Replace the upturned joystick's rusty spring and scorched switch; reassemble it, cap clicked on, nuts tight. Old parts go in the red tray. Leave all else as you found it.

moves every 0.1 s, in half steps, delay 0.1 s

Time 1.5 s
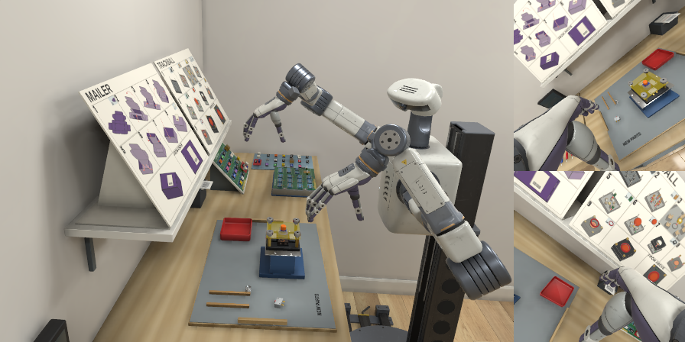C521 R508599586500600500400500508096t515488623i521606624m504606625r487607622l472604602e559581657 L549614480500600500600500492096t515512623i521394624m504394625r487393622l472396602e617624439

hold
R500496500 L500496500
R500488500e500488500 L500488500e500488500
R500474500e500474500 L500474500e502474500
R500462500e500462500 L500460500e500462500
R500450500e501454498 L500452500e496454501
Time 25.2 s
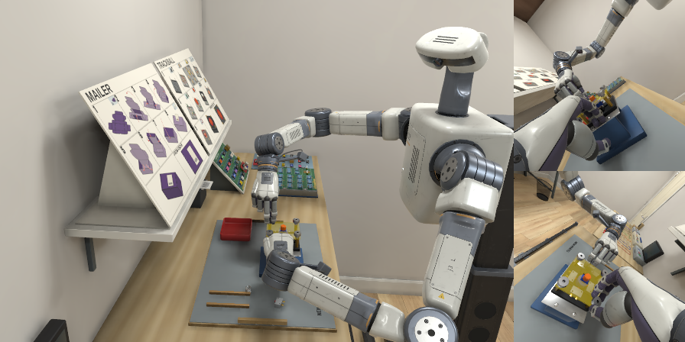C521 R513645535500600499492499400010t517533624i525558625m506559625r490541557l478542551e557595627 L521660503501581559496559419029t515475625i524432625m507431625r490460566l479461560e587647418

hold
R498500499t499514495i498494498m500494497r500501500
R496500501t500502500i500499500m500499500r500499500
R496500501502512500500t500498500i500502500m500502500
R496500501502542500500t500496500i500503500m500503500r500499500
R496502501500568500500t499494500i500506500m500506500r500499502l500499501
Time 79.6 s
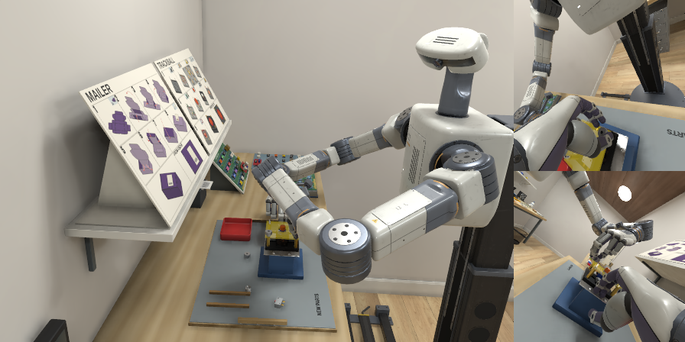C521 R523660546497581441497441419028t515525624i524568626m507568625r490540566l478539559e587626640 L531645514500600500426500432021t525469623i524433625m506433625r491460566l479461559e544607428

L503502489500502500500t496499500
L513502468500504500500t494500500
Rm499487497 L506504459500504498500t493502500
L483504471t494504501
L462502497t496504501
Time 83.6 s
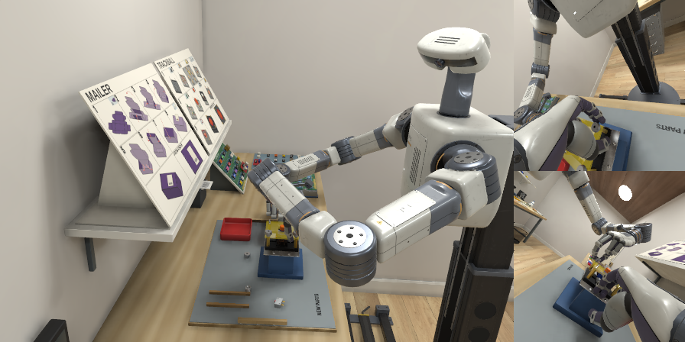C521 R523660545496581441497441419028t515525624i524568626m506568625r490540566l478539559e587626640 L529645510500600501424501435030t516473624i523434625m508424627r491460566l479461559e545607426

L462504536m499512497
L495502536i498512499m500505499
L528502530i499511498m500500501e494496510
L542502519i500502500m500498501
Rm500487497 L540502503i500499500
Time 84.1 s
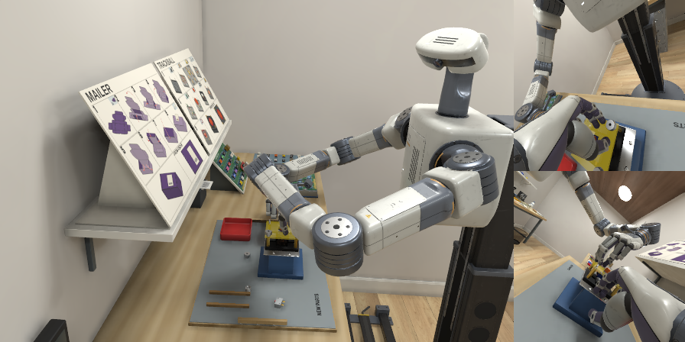C521 R523660546497581441498441419028t515525624i524568626m506568625r490540566l478539559e587626640 L528645519500600500425500434023t515473624i523435625m506435625r491460566l479461559e541607434

L529502485
L525502475m500499500
L533502473t507496500
L525502467t512493500
L500502459t513485500
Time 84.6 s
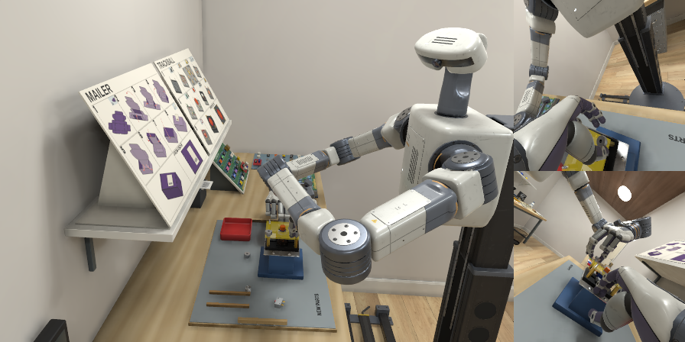C521 R523660546497581441497441419028t515525624i524568626m507569625r490540566l478539559e587626640 L536645514499600500425500434035t510484625i523434625m506433626r491460566l479461559e544607428

L468502463t504492499
L455502476t499499500
Rm499486496 L454502497t497502500
L462502520
L457502535m499505499
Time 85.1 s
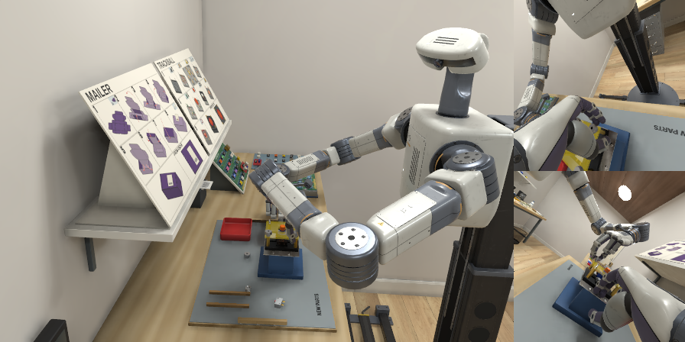C521 R523660546496581441497441419028t515525624i524568626m507568625r490540566l478539559e587626640 L530645508501600500424501435027t516472624i523434625m508426627r491460566l479461559e546607424

L450502539m498510497
Rm499487497 L471502526m499512497
L518504508i498512499m500504499e502496493
L542504496i499511498m500499500
L527502493i499508498
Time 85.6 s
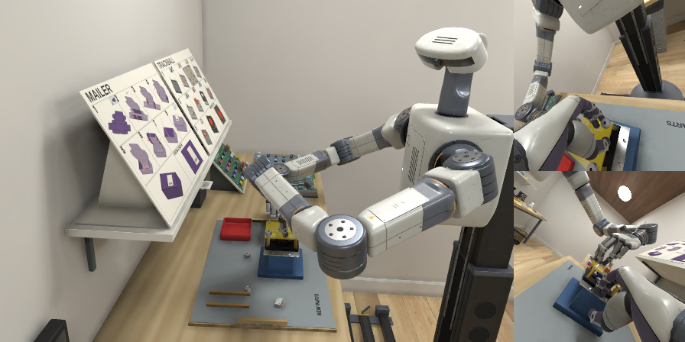C521 R523660546497581441497441419028t515525624i524568626m506569625r490540566l478539559e587626640 L528645515500600500425500434025t515473624i524432626m506435625r491460566l479461559e543607431

Rm500486496 Li500502499
Li501498501
Li501497501
hold
Rm499486497 L498502500
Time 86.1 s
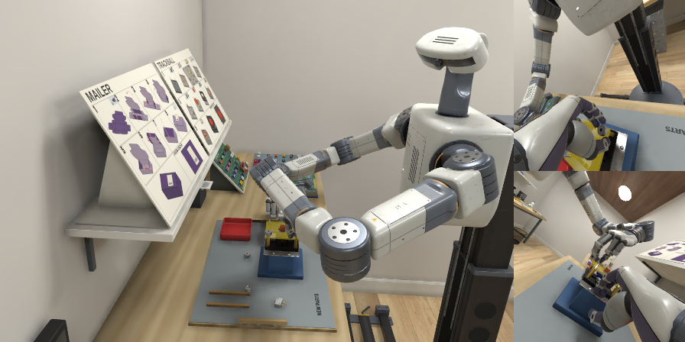C521 R523660546497581441497441419028t515525624i524568626m507569625r490540566l478539559e587626640 L530645514500600500425500434024t515473624i524434625m506433625r491460566l479461559e544607429

Li500499500
L499504502
hold
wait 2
Lt500495500i500505500m500504500
hold
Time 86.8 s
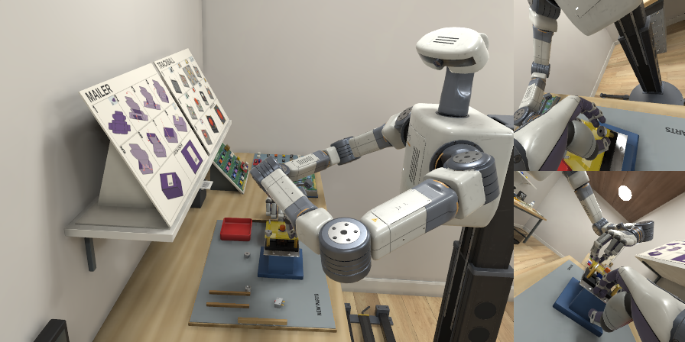C521 R523660546497581441497441419028t515525624i524568626m506569625r490540566l478539559e587626640 L531645514500600500425500434025t515473624i524433625m506433625r491460566l479461559e544607429

Lt500495500i500505500m500504500
Lt500501500i500505500m500504501
Li500505500m500504501
Li500505500m500505500
Li500501500m500506500
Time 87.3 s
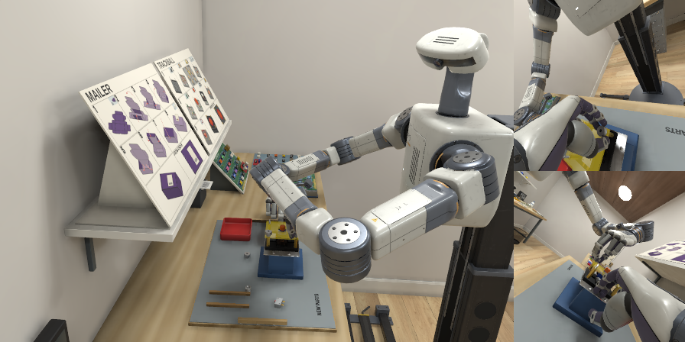C521 R523660546497581441497441419028t515525624i524568626m506569625r490540566l478539559e587626640 L531645514500600500425500434016t515471625i524441626m506440626r491460566l479461559e544607429

Lt500497499i499502499m500502499
Lt500492498i499504498m500502498r499499499l500500499
Lt500490497i499505498m500503497r500500497l500500497
L494500499t500491498m500504498r500500497
L494498501i499504499r500500497l501500497
L494496501r500500497
L496494501t500492498i499506498m500505498r500500497l501499498
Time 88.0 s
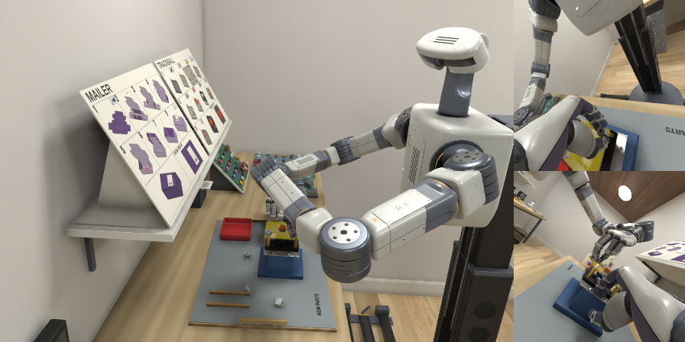C521 R523660546497581441497441419028t515525624i524568626m506569625r490540566l478539559e587626640 L531645514500600500425500434013t515469624i524442625m506441625r490460563l479461556e544607429

L496494501t500491498m500506498r500500497l500499498
Lt500490497i498507498m500507497r500500497l500500498
Ll500500498
Lt501489497r500499498l500499498
hold
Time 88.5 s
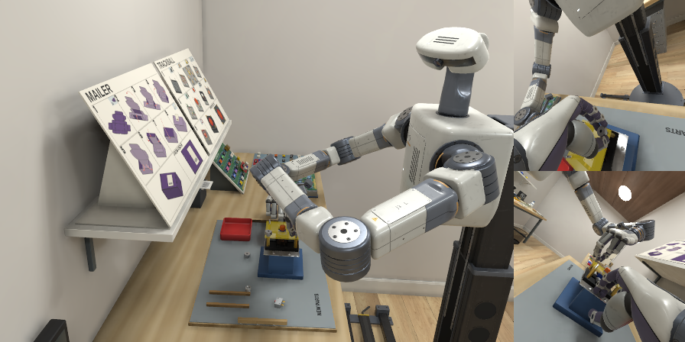C521 R523660546497581441497441419028t515525624i524568626m506569625r490540566l478539559e587626640 L531644514500600500425500434012t515469624i524443626m507442625r491460559l479460553e544606429

hold
Lr499499499l500499499
hold
L494502501
Lr500498499
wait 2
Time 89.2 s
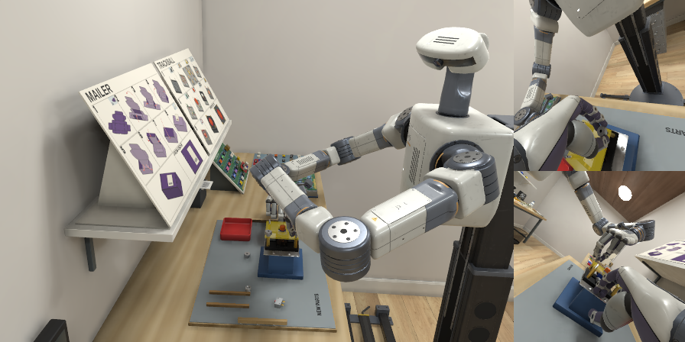C521 R523660546497581441497441419028t515525624i524568626m506569625r490540566l478539559e587626640 L531644514500600500425500434012t515469624i524443626m507442625r490459557l478458551e544607429

Rm500486496 L494492499
L495480497500498500500
L495470479500488500500
L497476455500478500500
L498512433500472500500
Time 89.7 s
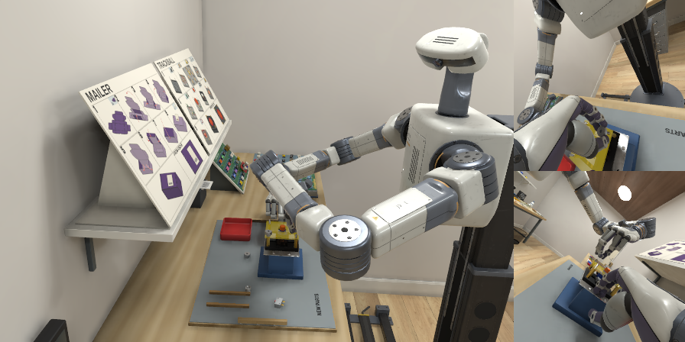C521 R523660546497581441497441419028t515525624i524568626m507569625r490540566l478539559e587626640 L530640512500600500427500432012t515469624i524443626m507442625r490457556l478458551e544605427

Rm498485496 L497554422500472498500
L497582422500472498500e566520424
L498590433500472500500e564518435
L496596443500472500500e557518449
L495594454500472500500
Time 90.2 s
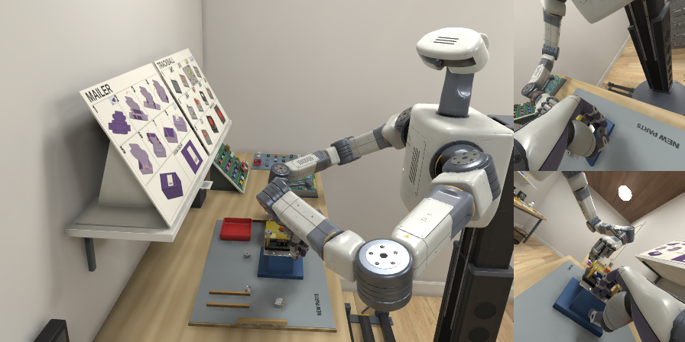C521 R523660545497581441497441419028t515525624i524568626m506568625r490540566l478539559e587626640 L531653494500600500447500415012t515469624i524443626m507442625r490457556l478458551e559608408

L495584470500472500500
Rm500486497 L498572482500474500500
L498554492500482500500
L498536499
L497518503
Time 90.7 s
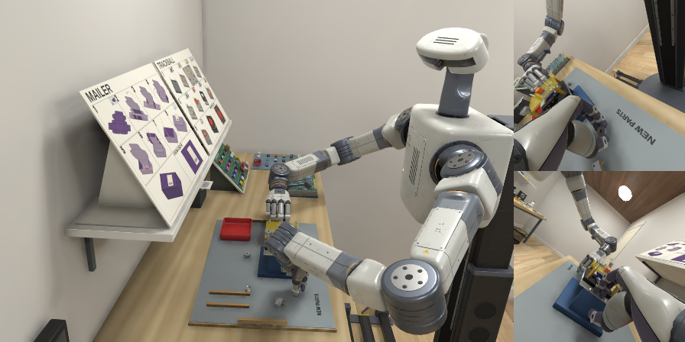C521 R523660546497581441497441419028t515525624i524568626m506568625r490540566l478539559e587626640 L531673486500600500467500406012t515469624i524443626m507442625r490457556l478458551e569613401

hold
hold
Lt500495499i500502499m500503499
Lt501500500i500500501m500501500
Lt500502500i500498500m500498500
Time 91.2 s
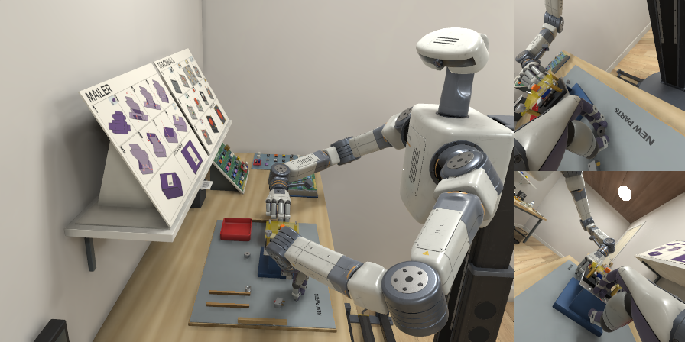C521 R523660546496581441497441419028t515525624i524568626m506569625r490540566l478539559e587626640 L531675486500600500468500405013t515470624i524443625m507442626r490457556l478458551e569614402

L496500501t500504500i500495500m500496500
L496484501t500507500i500487500m500490500r500501502l500501501
L494460501500498500500t500507500i500489500m500491500r500500504l501503503
L493436504500490500500t500501500i500494500m500495500r500501503l500501504
L490420511500482498500t500498500r500502506l500501503
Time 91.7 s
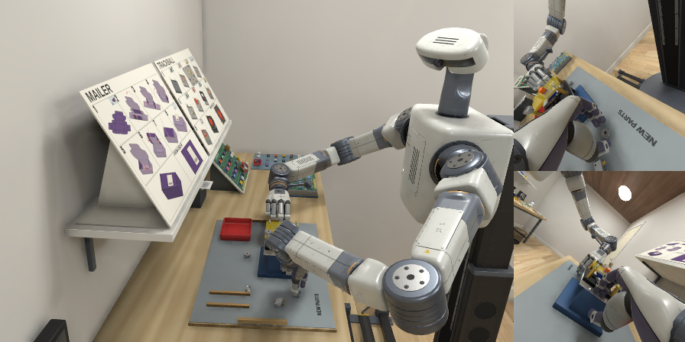C521 R523660546497581441497441419028t515525624i524568626m506569625r490540566l478539559e587626640 L530669486499600500469500405031t515478624i524431626m507432626r490458559l479460553e569612401

L483410523500476498500t500497500i500501500r500502505l500499504e487466497
L476412535500476498500r500501505l501501504e473466509
L464420548500478500500r500500502
L457430560500478500500r500500502l500501502
L451444570500476500500r500500501l500500501
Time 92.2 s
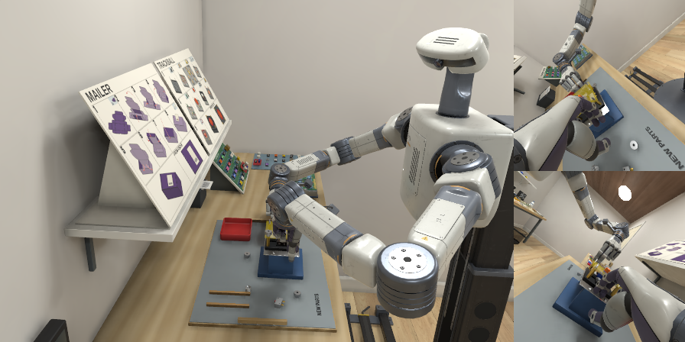C521 R523660546496581441497441419028t515525624i524568626m506568625r490540566l478539559e587626640 L525647495500600500489500401028t515475624i524432626m507431626r490460565l479461558e564605402

Rm499486496 L448458575500476500500
L449476570500476500500
L454490563500476500500
L463506550500476500500
L474514535500478500500
